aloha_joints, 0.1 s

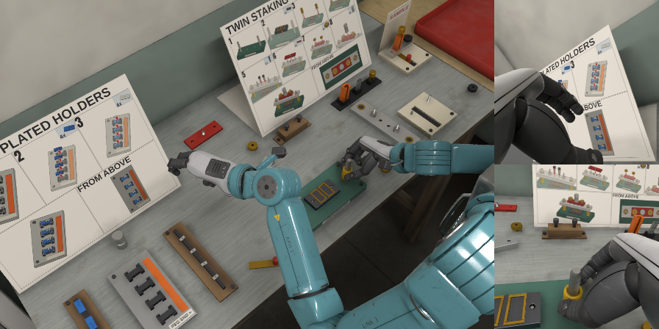R joints 15 11 -56 111 -24 -76 100, 412 14 54, 27 48 -84, 87 -49 0, 6, tips 15 32 124, 15 63 125, 7 44 63. L joints 16 24 -13 113 -19 -65 59, 563 331 171, 54 10 -84, -70 -51 -50, 49, tips 15 -15 124, 21 -79 125, 4 -79 125. Torso joints 351. Base. Camera 29 614 1006, 46 -37 -81, -64 -77 -2
[0.274, 0.425, -0.220, 1.969, -0.340, -1.138, 1.037, 0.51, 0.015, -0.015, 0.124, 0.021, -0.079, 0.125, 0.004, -0.079, 0.125, 0.259, 0.188, -0.984, 1.931, -0.412, -1.332, 1.746, 0.06, 0.015, 0.032, 0.124, 0.015, 0.063, 0.125, 0.007, 0.044, 0.063, 0.351, 0.000, 0.000, 0.000]

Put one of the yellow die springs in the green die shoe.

[0.274, 0.425, -0.220, 1.969, -0.340, -1.138, 1.037, 0.52, 0.015, -0.014, 0.124, 0.021, -0.080, 0.126, 0.005, -0.079, 0.125, 0.259, 0.188, -0.984, 1.929, -0.412, -1.330, 1.747, 0.00, 0.016, 0.036, 0.123, 0.016, 0.059, 0.124, 0.006, 0.044, 0.063, 0.351, 0.000, 0.000, 0.000]
